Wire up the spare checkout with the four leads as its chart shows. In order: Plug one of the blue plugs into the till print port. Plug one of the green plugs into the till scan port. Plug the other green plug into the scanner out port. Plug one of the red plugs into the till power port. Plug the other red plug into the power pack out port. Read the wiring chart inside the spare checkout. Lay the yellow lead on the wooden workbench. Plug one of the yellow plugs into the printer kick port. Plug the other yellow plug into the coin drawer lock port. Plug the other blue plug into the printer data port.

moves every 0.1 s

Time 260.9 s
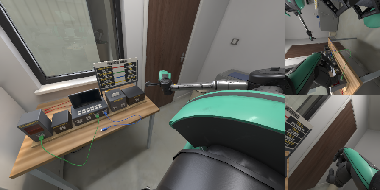C536 R535581407508571570508429570014t517526606i517568608m506543574r490540566l479539560e596535311 L374604244468566568409499458017t514475624i515430626m507457574r490460566l478461560e405535140 E454534

B511519582
R500499499 B511519586
B511520588
B511520589
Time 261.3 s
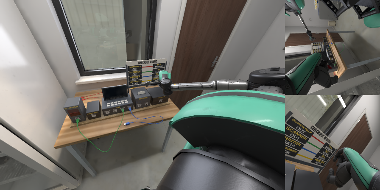C536 R535581407508571570508429570014t517526606i517568608m506543574r490540566l479539560e597535311 L374604244468566568409500458017t514475624i515430626m507457574r490460566l478461560e406534139 E454534

B512520587
B511520585
B511519582
B510518578
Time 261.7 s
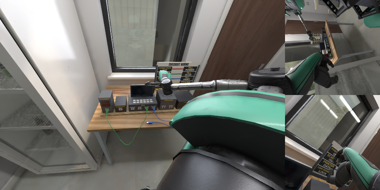C536 R536581407508571570508429570014t517526606i517568608m506543574r490540566l479539560e597535311 L374604244468566568409500458017t514475624i515430626m507457574r490460566l478461560e406534140 E454534

B510516572
B509515565
B508513558
B506511549
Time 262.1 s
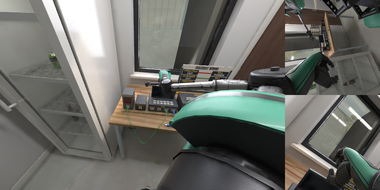C536 R536581407508571570508429570014t517526606i517568608m506543574r490540566l479539560e597535311 L374604244468566568409500458017t514475624i515430626m507457574r490460566l478461560e406535140 E454534

B505509539
B504506529
B503504519
hold
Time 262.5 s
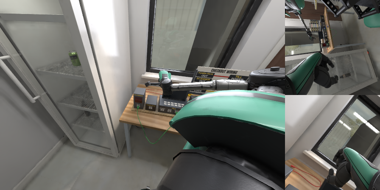C536 R536580407508571570508429570014t517526606i517568608m506543574r490540566l479539560e597535311 L374605244468566569409500458017t514475624i515430626m507457574r490460566l478461560e406535140 E454534

B505497503
B511490503
B520482507
B527476509
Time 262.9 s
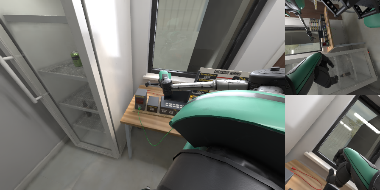C536 R535580408508570571508429570014t517526606i517568608m506543574r490540566l479539560e596535313 L374604245468565569409500458017t514475624i515430626m507457574r490460566l478461560e405535142 E454534

B535470511
B539465512
B543462514
B545461516
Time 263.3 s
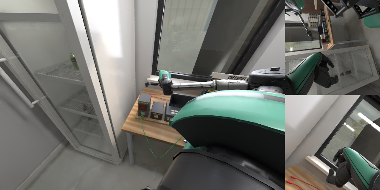C536 R536581407508571570508429570014t517526606i517568608m506543574r490540566l479539560e597535311 L374604244468566568409500458017t514475624i515430626m507457574r490460566l478461560e406535140 E454534

B546460516
B545461515
B542464514
B537468512
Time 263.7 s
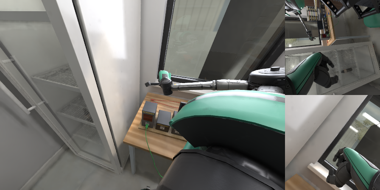C537 R536581407508571570508429570014t517526606i517568608m506543574r490540566l479539560e596535310 L374604244468566568409499458017t514475624i515430626m507457574r490460566l478461560e405534139 E454534

B530473510
B523480508
B514487505
hold
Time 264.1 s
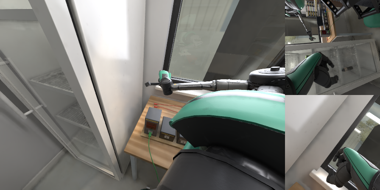C537 R536581407508571570508430571014t517526606i517568608m506543574r490540566l479539560e597535310 L374604244468566568409499458017t514475624i515430626m507457574r490460566l478461560e406534139 E454535

hold
hold
hold
hold
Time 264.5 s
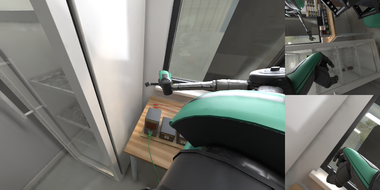C536 R535580407508571570508429570014t517526606i517568608m506543574r490540566l479539560e596535312 L374604244468565569409500458017t514475624i515430626m507457574r490460566l478461560e405535141 E454534

hold
hold
hold
R502501499499501500500i500499500
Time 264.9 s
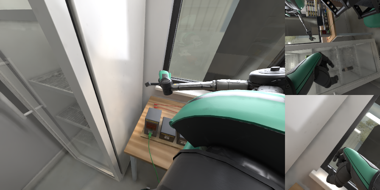C536 R536581407508571570508429570014t517526606i517568608m506543574r490540566l479539560e597535311 L374604244468566568409500458017t514475624i515430626m507457574r490460566l478461560e406534140 E454534

R512511502496504501500t500505500i500495500
R524523506491507502500
R535533508487510504500i500495500
R539537508485511504500i500497500
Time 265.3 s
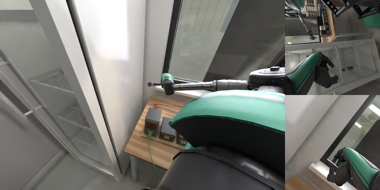C536 R544589409511578562516437576007t517531606i518563608m506543574r490540566l479539560e597534311 L374604244468566568409500458017t514475624i515430626m507457574r490460566l478461560e406534140 E454534

R542538507485512505500t500501500
R542537505486513505500t500498500i500498499
R542535502487514506500t501502499i501496498m500500498r500500498l500500499
R542534500487514507500t500499500i500499500m500501500r500499500l500499500
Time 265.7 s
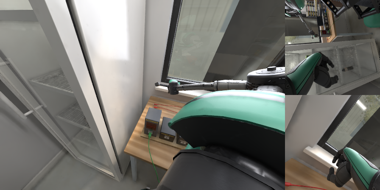C536 R561604410514589543534455582006t517531606i518560607m507543574r490540566l479539559e596534311 L374604244468566568409500458017t514475624i515430626m507457574r490460566l478461560e406535140 E454534

R543532498487515508500t500501500i500501500m500500501r500500501
R543530497488515508500r500500501l500500501
R542527496490515508500i500501500
R541525495491516509500
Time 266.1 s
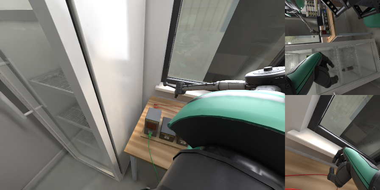C536 R578617408510596525555473579005t518532606i518561607m507543575r490540566l478539560e596535312 L374604244468566568409500458017t514475624i515430626m507457574r490460566l478461560e406534140 E454534

R541523494492516509500
R540520494493516510500
R540518494495517510500
R539516494496517510500
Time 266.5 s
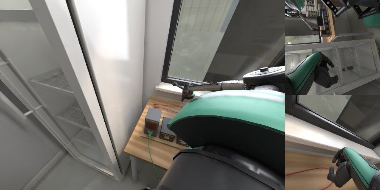C536 R593626405501599515574489566005t518532606i518561607m507543575r490540566l478539560e596535312 L374604244468566568409500458017t514475624i515430626m507457574r490460566l478461560e406534140 E454534

R536521494497516509500
R530528495498513508500
R518534497499508504500
R507534499
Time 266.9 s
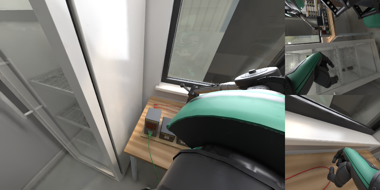C536 R605637403493599512586500552005t518532606i518561607m507543575r490540566l478539560e593538316 L374604244468566568409500458017t514475624i515430626m507457574r490460566l478461560e405534140 E454534

R501523500
R500509500500500500500
hold
R500499499
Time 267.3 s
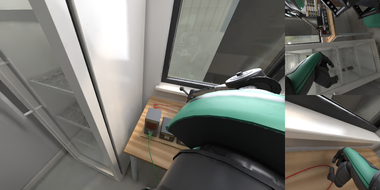C536 R605643403492599512586500551005t518532606i518561607m507543575r490540566l478539560e590540319 L374604244468566568409500458017t514475624i515430626m507457574r490460566l478461560e406534140 E454534

hold
R501504500
R502511501500498500500
R503516502500496500500
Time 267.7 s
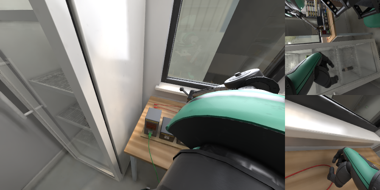C536 R606644403493599512585500552005t518532606i518561607m507543575r490540566l478539560e589541320 L374604244468566568409500458017t514475624i515430626m507457574r490460566l478461560e406534140 E454534

R502518503500495500500
R504518502500496499500
R503518502500496500500
R503514501500497500500
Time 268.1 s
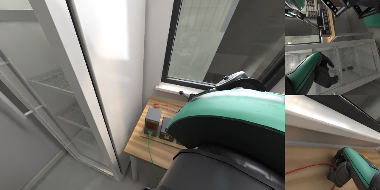C536 R607652404492599511582500557005t518532606i518561607m507543575r490540566l478539560e585545323 L374604244468566568409500458017t514475624i515430626m507457574r490460566l478461560e406534140 E454534

hold
hold
hold
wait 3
R500501501
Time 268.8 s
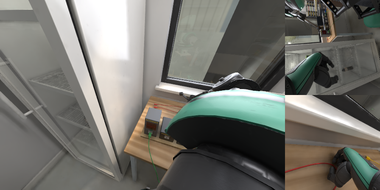C536 R607654404492599511581500558005t518532606i518561607m507543575r490540566l478539560e584546324 L374604244468566568409500458017t514475624i515430626m507457574r490460566l478461560e406534140 E454534

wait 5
R500500500
hold
hold
hold
hold
R500501500
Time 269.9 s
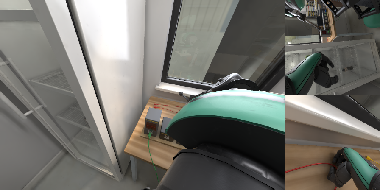C536 R607654404492599511581500558005t518532606i518561607m507543575r490540566l478539560e584547324 L374604244468566568409500458017t514475624i515430626m507457574r490460566l478461560e406535140 E454534

hold
hold
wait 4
R500500499
R500501499
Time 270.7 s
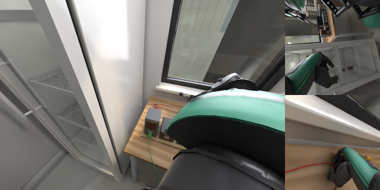C536 R607654404492599511581500558005t518532606i518561607m507543575r490540566l478539560e584547324 L374604244468566568409500458017t514475624i515430626m507457574r490460566l478461560e406535140 E454534

hold
hold
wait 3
Rt500505500i500496500
hold
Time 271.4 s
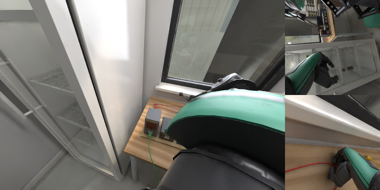C536 R607655404492599511581500558002t517534606i518559607m507543575r490540566l478539560e584547324 L374604244468566568409500458017t514475624i515430626m507457574r490460566l478461560e406535140 E454534

R500501500i500496500
Ri500496500
Ri501496500
Rt500501501i501496501
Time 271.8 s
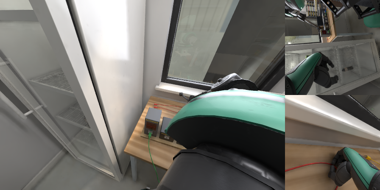C536 R607655404492599512581500558000t518537606i519555607m507543575r490540566l478539560e584547324 L374604244468566568409500458017t514475624i515430626m507457574r490460566l478461560e406535140 E454534

Rt500502500i501496500
Ri500496500
Rt500504500i500496499
Ri500496499
Rt500501499i500498499m500500499
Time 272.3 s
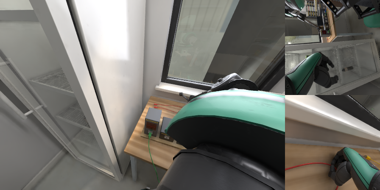C536 R607654404492599512581500558000t517539607i519552608m507543575r490540566l478539560e584547324 L374604244468566568409500458017t514475624i515430626m507457574r490460566l478461560e406535140 E454534

R500501501t501505497i501494497m500500498r500500498l501500498
Rt501509495i502491494m500500497r500500497l501500497
Rt501510495i502490494m500500497r500500497
Rm500500497r500500497l501500497
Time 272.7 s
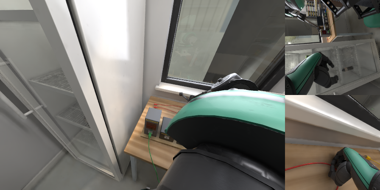C536 R607654404492599511581500558000t518538606i519551608m507543571r490540563l479539557e584547324 L374604244468566568409500458017t514475624i515430626m507457574r490460566l478461560e406535140 E454534

Rm500500497r500500497
Rm500500497r500500497l501500498
Rm500500497r500500497l500500498
Rm500500497l500500498
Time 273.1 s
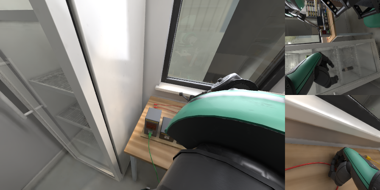C536 R607654404492599511581500558000t518538606i520551608m507543567r490540560l479539554e584547324 L374604244468566568409500458017t514475624i515430626m507457574r490460566l478461560e406535140 E454534

R500499500m500500497r500501497l500500498
R498493500m500500497l500501498
R496486500501499499500t501510494
R494481500t501509495i502492495m500501498r500501499l500501499
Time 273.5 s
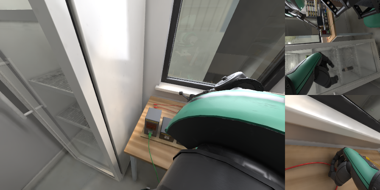C536 R606651404493599512581499559000t518538607i519551608m507543564r490541557l479540552e585545323 L374604244468566568409500458017t514475624i515430626m507457574r490460566l478461560e405534140 E454534

R494480500502499499500t501506497i501494497r500501499l500501499
R494480500t500505497i501495497m500501499
R495482500501499499500r499502499l500501500
R497489500
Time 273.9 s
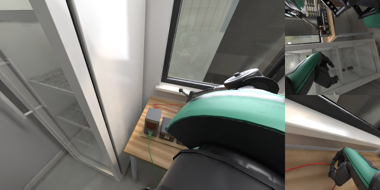C536 R604643404494599514580497560000t518538607i519551608m507545563r490542556l478541551e590541319 L374604244468566568409500458017t514475624i515430626m507457574r490460566l478461560e406534140 E454534

hold
Rm500500501
hold
hold
R486490501502499499500
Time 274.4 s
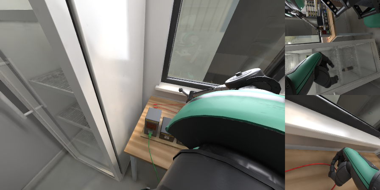C536 R604643404494599514580497560000t518538607i519551608m507544564r490543556l478542552e590540319 L374604244468566568409500458017t514475624i515430626m507457574r490460566l478461560e406534140 E454534

R473480502504499497500
R463472504505498496500
R462471504505498496500t501507496i502494496m500500499
R460470505505497496500t501508496i502493496
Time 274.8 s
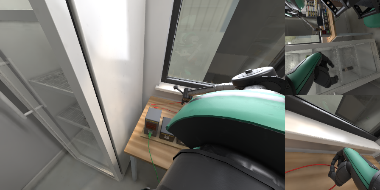C536 R592634406498598520578489561000t518538607i520551608m507545564r490543556l478542552e592537316 L374604244468566568409500458017t514475624i515430626m507457574r490460566l478461560e406535140 E454534

R461470505505497495500t501509495i501492495l500500499
R460471505505497495500t500510495
R460471504505498496500t499511494i498491494
R460471504505498496500m500501500
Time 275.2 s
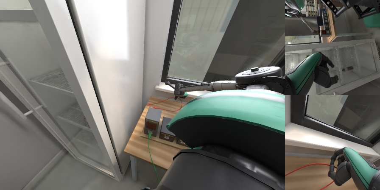C536 R576622408503596526575480563000t519539607i522551608m507544563r490543556l478542551e593537316 L374604244468566568409500458017t514475624i515430626m507457574r490460566l478461560e405534140 E454534

R460470504505497496500
R461470504505497495500i501490493
R463468504506497495500
R468465503508498493500
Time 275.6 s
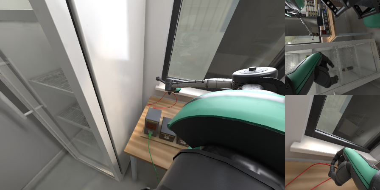C536 R561609410508594534571471564000t518539607i519551608m507545563r490543556l478542551e590537318 L374604244468566568409500458017t514475624i515430626m507457574r490460566l478461560e406534140 E454534

R474460502509498492500
R479457501510498491500
R483455500511498491500
R485455500511498490500
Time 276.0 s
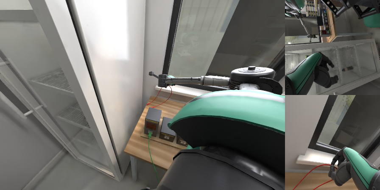C536 R552592411518587546565454561000t518539607i519551608m507545563r490543556l478542551e589537320 L374604244468566568409500458017t514475624i515430626m507457574r490460566l478461560e406534140 E454534

R485454500511498490500
R484454501512497490500
R484455501512497490500
R485455500512498490500
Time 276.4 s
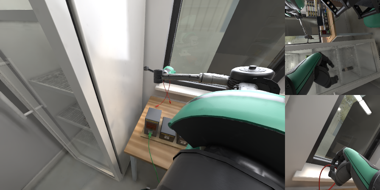C536 R546574412527575560555437554000t518539607i519551609m507545563r490543556l478542551e588537321 L374604244468566568409500458017t514475624i515430626m507457574r490460566l478461560e406534140 E454534

R487455500512498490500
R494454499513498489500
R504454497513499488500
R516455494514500487500e514496487
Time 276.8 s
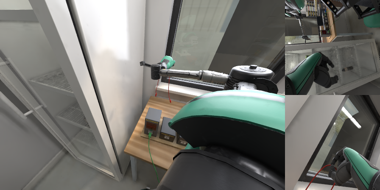C536 R544555412536559572543421543000t518539607i519551609m507545563r490543556l478542551e588537321 L374604244468566568409500458017t514475624i515430626m507457574r490460566l478461560e406535140 E454534

R525457492515500487500e519496481
R531459492515500486500
R532459492515500486500
R531461492515500486500
